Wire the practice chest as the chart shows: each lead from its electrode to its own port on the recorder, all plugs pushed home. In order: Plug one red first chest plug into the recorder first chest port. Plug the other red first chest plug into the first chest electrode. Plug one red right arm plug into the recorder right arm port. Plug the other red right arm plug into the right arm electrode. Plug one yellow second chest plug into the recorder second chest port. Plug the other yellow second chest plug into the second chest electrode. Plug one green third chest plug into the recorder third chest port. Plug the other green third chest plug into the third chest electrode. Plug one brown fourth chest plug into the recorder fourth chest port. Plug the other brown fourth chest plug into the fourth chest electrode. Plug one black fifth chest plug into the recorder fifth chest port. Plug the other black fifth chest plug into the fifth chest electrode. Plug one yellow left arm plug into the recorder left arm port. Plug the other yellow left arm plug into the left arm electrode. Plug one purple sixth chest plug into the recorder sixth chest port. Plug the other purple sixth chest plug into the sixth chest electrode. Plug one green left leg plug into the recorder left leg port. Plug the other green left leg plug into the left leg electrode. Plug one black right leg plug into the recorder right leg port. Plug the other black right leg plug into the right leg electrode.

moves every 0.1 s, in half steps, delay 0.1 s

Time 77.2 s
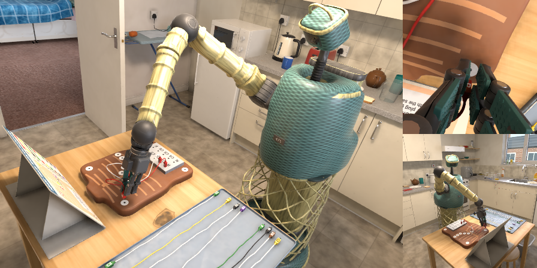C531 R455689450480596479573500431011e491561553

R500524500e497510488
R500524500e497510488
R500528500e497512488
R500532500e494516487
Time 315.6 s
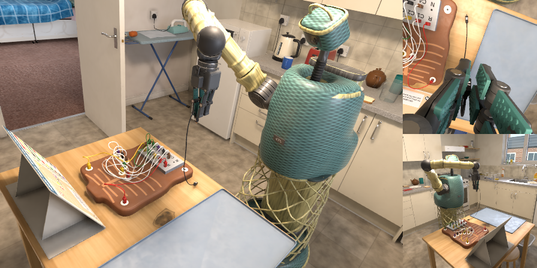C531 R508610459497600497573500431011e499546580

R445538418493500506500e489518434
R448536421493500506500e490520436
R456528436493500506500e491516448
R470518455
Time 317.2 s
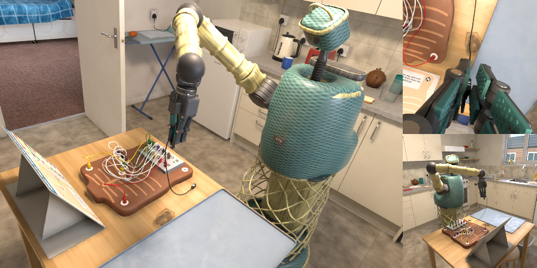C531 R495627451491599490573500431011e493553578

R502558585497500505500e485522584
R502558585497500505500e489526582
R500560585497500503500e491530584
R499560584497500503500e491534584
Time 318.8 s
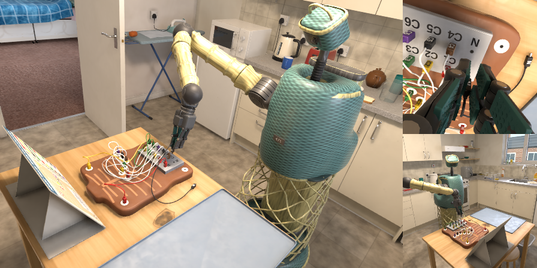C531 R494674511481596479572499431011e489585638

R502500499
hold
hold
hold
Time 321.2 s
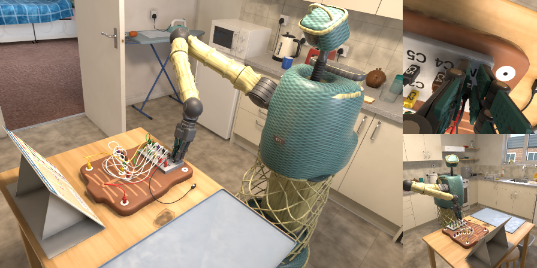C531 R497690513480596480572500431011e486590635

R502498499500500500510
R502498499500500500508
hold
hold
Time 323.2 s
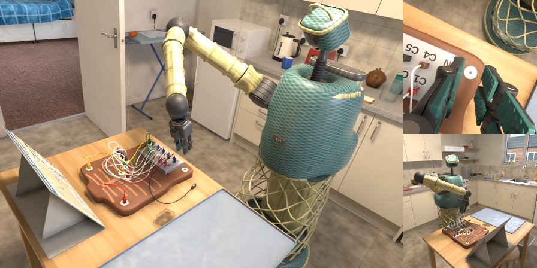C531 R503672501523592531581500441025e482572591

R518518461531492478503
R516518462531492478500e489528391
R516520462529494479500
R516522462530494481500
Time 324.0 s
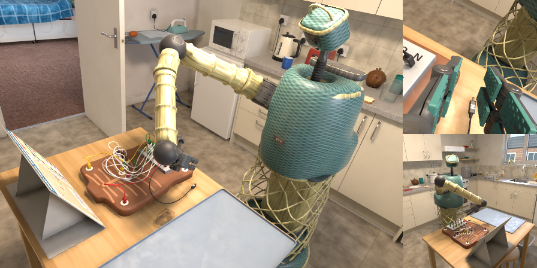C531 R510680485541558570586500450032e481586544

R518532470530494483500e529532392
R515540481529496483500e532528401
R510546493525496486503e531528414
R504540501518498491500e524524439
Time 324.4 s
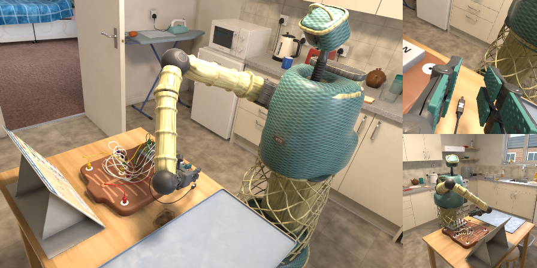C531 R513688480544535582588500453032e487592523

R503530503511500495500e516516462
R503514503
R502504501
R500500500
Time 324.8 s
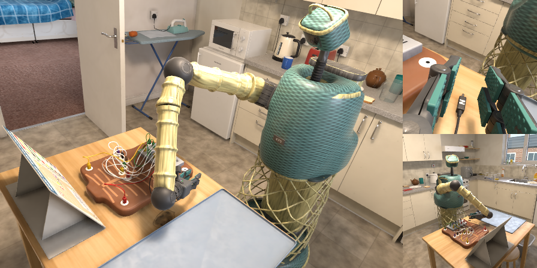C531 R514693480545528585588500453035e489595518

hold
hold
hold
R502510499502500499493e505500490
R502520501502502499486e510502483
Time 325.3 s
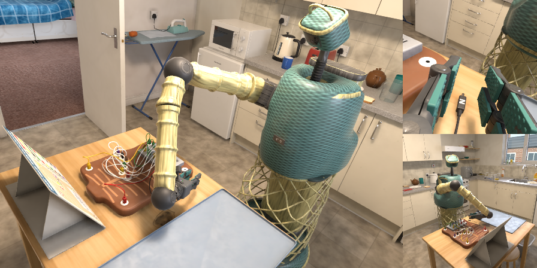C531 R514694480545528585588500453034e490595517

R502530501500504500500
R502534501
R502532501500502500500
R504526501
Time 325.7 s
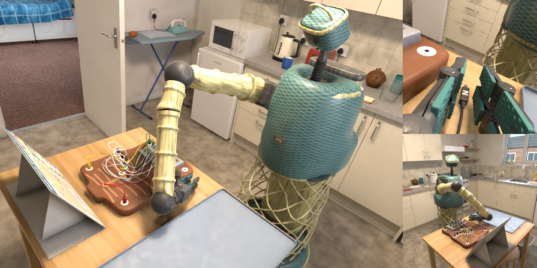C531 R514701480547527584587500451021e490598515

R502520501
R501514502
R500506500
R500504500498500501490
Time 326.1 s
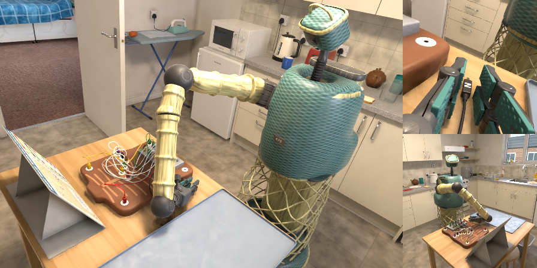C531 R515704480547527584587500451021e490600514

R500504500498500501490
R502504499498500501482
hold
hold
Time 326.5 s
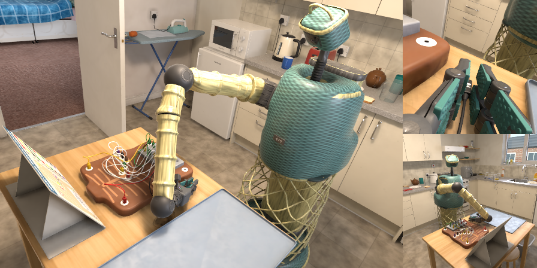C531 R515704480547527584587500451011e490600514

hold
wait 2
R502494499497502503500
R502480501491502505500
R501458504484502509500e495446539
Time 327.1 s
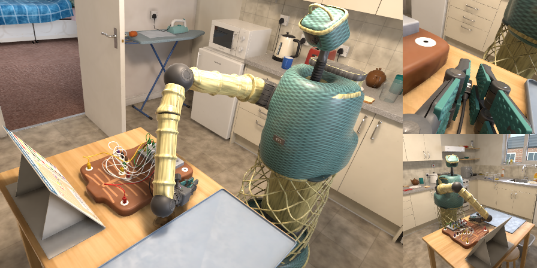C531 R515702480547530583587500451011e490597516

R500444508481504512500
R497436511475506515500
R496434514471506517500
R496434514468506520500e504408584
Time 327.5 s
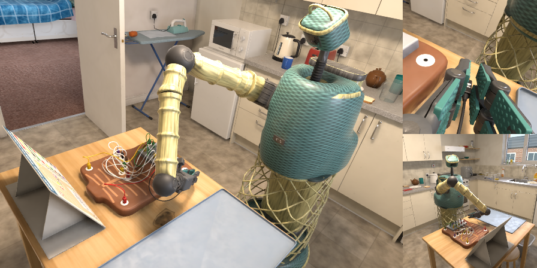C531 R514689483545550574585500448011e490579529

R498436515468506520500e505414590
R498438515468506520500e510418593
R499438517469506522500e517422595
R499438517469506522500e520428596
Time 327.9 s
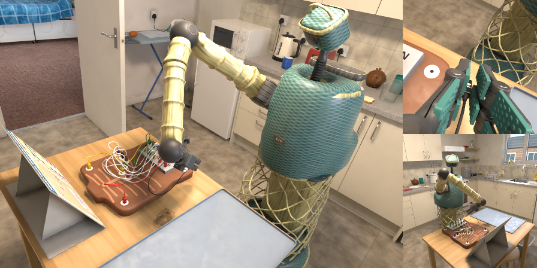C531 R514674487537575555583500444011e492561549

R497440520471506521500
R497442520471506521500
R499444519471506521500
R496452522469506523500e530454604
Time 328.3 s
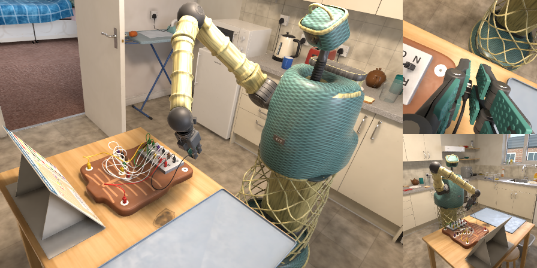C531 R513663491528589537580500440011e498547570

R489464528471506523500
R482484532471506523500
R480504533471506523500
R486526529472506525500e518490576
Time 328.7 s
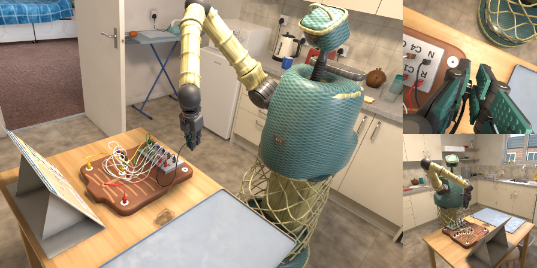C531 R510659497513598515577500437011e504541591

R491540526472506525500
R494548523472506525500
R496550522472506527500
R498552521472506527500e530470504
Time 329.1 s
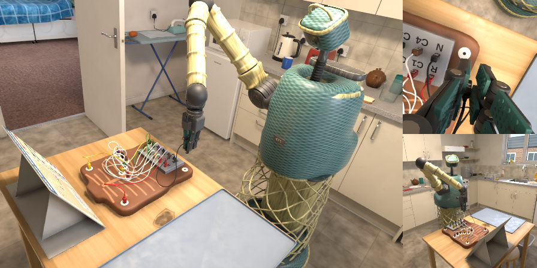C531 R508671503492599491574500433011e508538600

R497548518476504524500
R498536513482504518500
R500524508489502512500
R501512504
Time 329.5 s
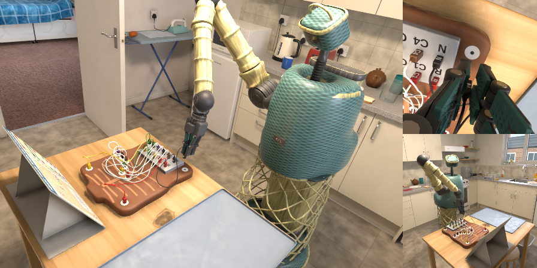C531 R508677505481596480573500431011e513533597

hold
hold
hold
hold
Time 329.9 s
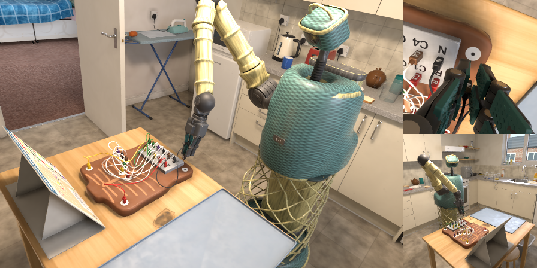C531 R508678506480596480573500431011e513533597

hold
R503512503
R506526507498502501500
R509540508
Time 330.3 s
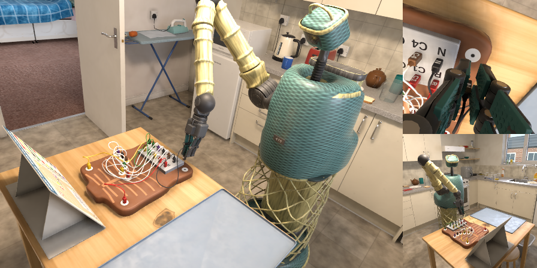C531 R508681506480596479572500431011e512533595

R511548509
R508544506
R505536503
R502528501
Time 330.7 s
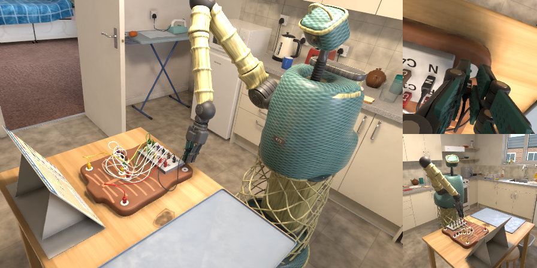C531 R510691508480596479572500431011e506539590

R502524501
R501524502
R501526502
R500530500
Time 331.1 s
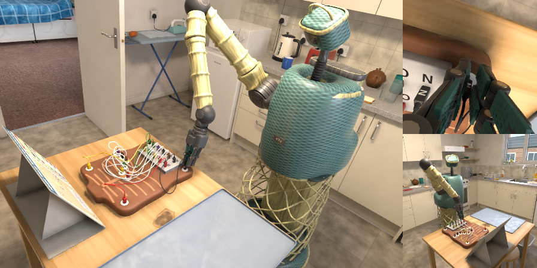C531 R510695508479595478572500431011e501544590

R500526500
R500520500
R498512501
R498504501
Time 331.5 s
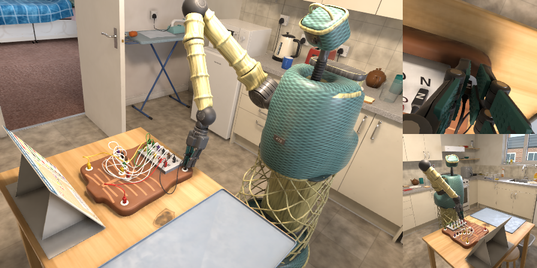C531 R510695508479595477572500431011e500545590

R500498500
hold
R501498502
hold
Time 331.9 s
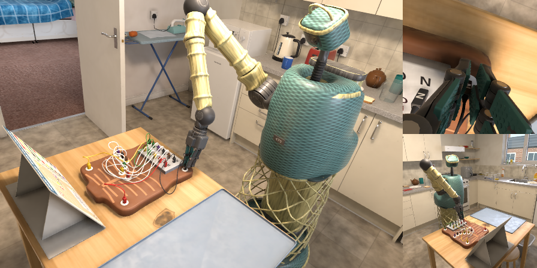C531 R510695508480596479572500431011e501543589

hold
R501498502502500499510
R501498502502500499508
hold
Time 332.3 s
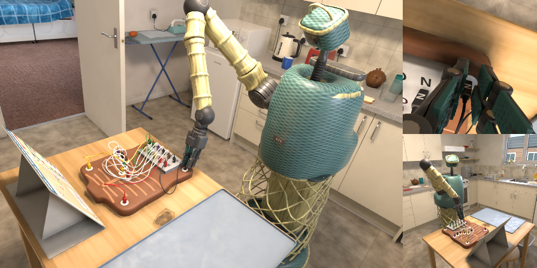C531 R510695508480596479572500431021e502543589

hold
R500494500
R502484499
R503466495
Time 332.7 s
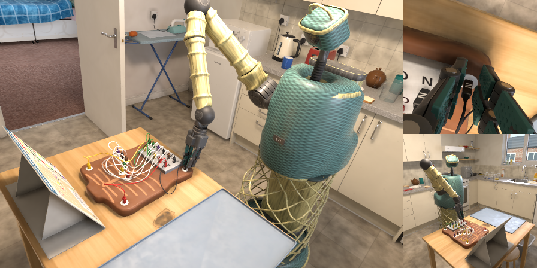C531 R510692508480596479572500431019e503541589

R503446489
R501428475
R498418459e557452509
R495424441502500499500e533474505
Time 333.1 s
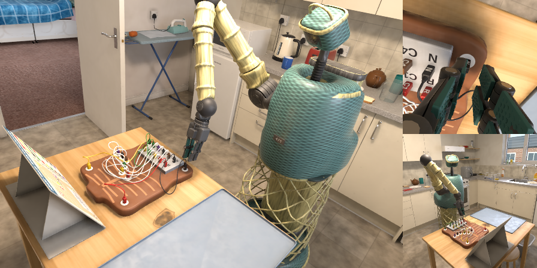C531 R510676501480596480572500431019e515531591

R491438428503500497500e509492489
R490458415505500494500e489506462
R489478405508500491500e471518437
R489492397510502491500e463530421
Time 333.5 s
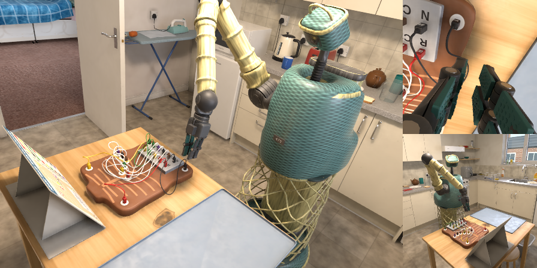C531 R508669485484597484572500431019e514531583

R488500395510502491500
R488500395507502490500
R488500393507502490500
R488500395510500491500e472544412
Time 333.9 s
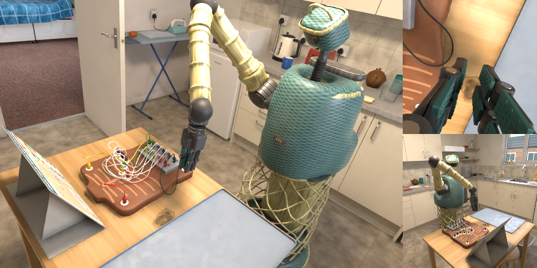C531 R506668462491599491571500430019e507539563

R488500395510500491500e475548414
R487506400508502491500e481548414
R489514405506502492500
R491530419505500494500
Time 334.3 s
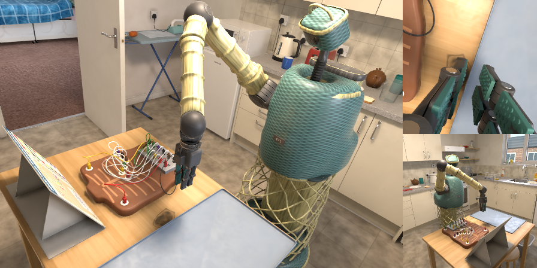C531 R503670438499600499571500429019e503550544

R494548435501500498500
R494560450499500498500
R495566460e491546448
R496560472e493538460
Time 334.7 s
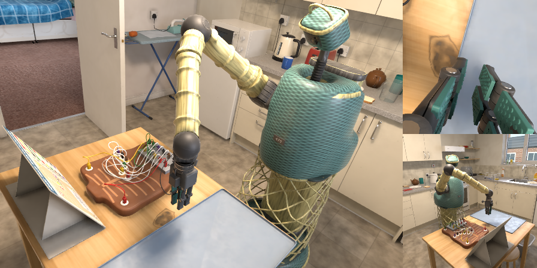C531 R502684427501600501571500429019e501560530

R499542482e496526472
R499522490e498514486
Re501504496
R500502500
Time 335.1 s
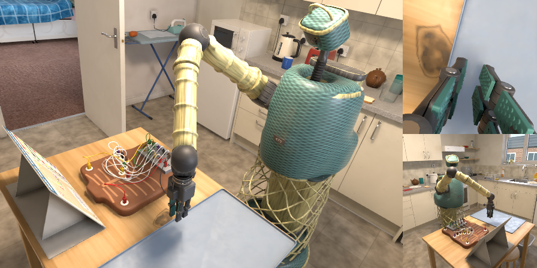C531 R502688425500600500571500429019e501564526

hold
hold
R501514502
R499530502
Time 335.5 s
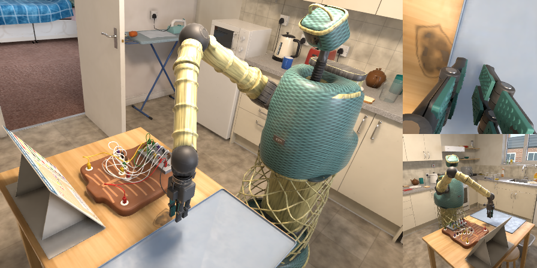C531 R502689426500600500571500429019e501564525

R499546502e492522486
R499554502501502502500e491528482
R499552502e493526483
R499544502500500500500e494522487
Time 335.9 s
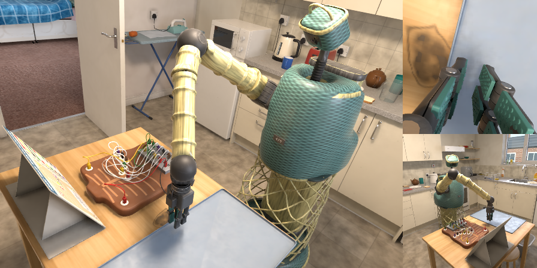C531 R502700426500600500570501429019e499569522

R494528508
R487516514
R479508523
R471502529
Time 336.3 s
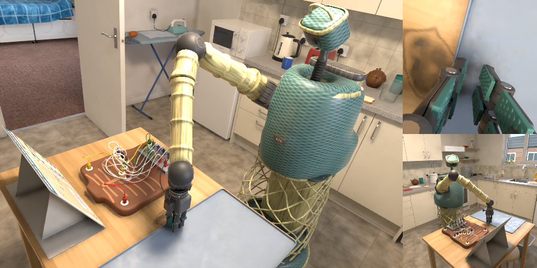C531 R498704430500600500570500429019e498571523

R464502535
R462502540e478502540
R460500541
R460502541
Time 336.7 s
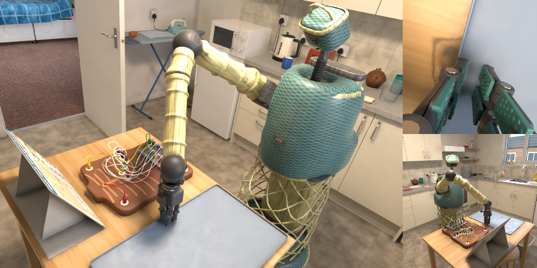C531 R490704438500600500570500429018e494571530

R468502532
R478502525
R487500514
hold
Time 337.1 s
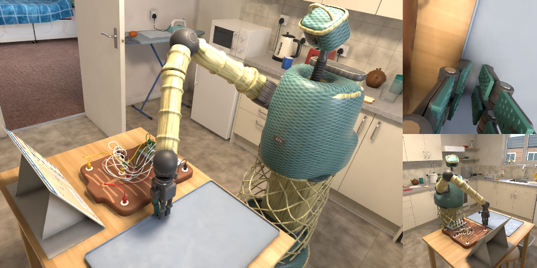C531 R486704442500600500570500429018e492570535

hold
hold
R502490499
R503478497500500500507
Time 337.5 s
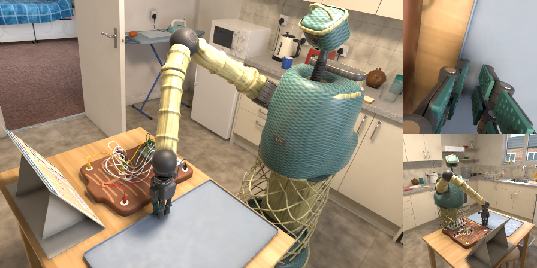C531 R486703442500600500570500429019e492570535

R505452494e504480515
R508430493500500500525e509470522
R508410491e514460527
R508398491500500500526e519454528
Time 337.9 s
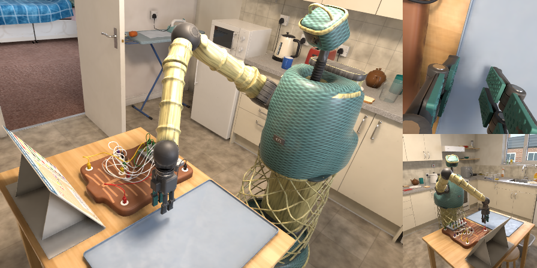C531 R487690441500600500570500429044e494564539

R506390492e522452531
R507390494500500500527e521456529
R508392493e522458527
R506400492502500499514e521464521
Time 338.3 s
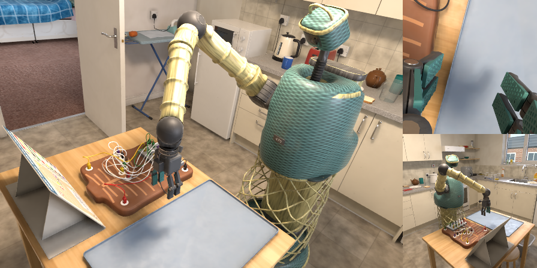C531 R489666439499600499570500429083e499553546

R505426494e515476514
R501452496
R501478498
hold
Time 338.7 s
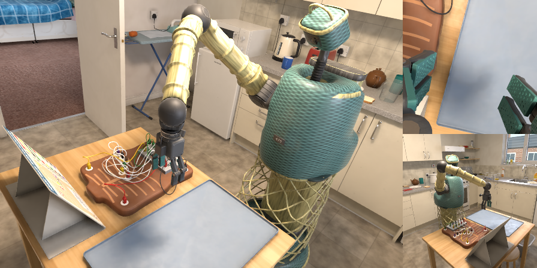C531 R490654438500600500570500429090e501549548

R500500500
hold
hold
hold
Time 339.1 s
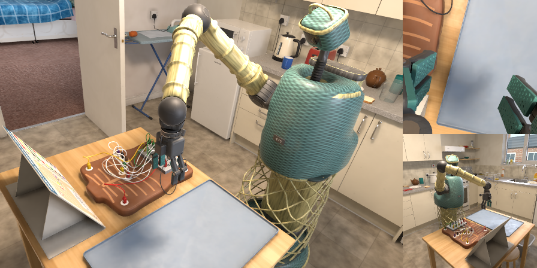C531 R489654438500600500570500429090e501549548

hold
hold
hold
hold
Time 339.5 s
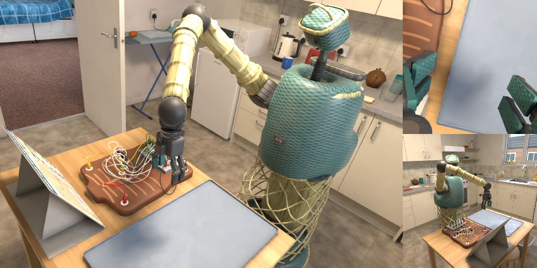C531 R489654438500600500570500429090e501549548

hold
hold
hold
hold
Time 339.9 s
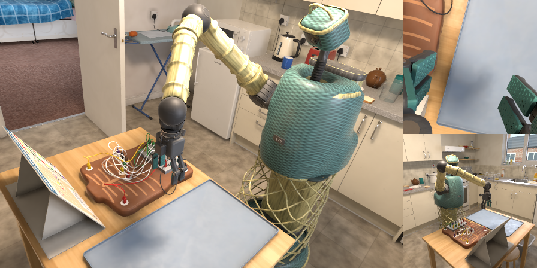C531 R489654438500600500570500429090e501549548

done
